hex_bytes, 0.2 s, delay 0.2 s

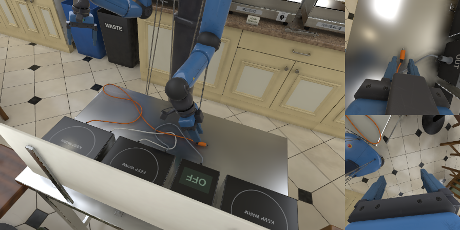R -387 497 911, -16 98 -14, -90 -20 -38, 94. L 139 625 491, 43 89 -12, -27 0 -96, 32. Base. Camera 680, 5 73 69, 100 -7 0

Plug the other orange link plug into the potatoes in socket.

8008008008008008000007FD7FF8ED8128047DEA8B800800800
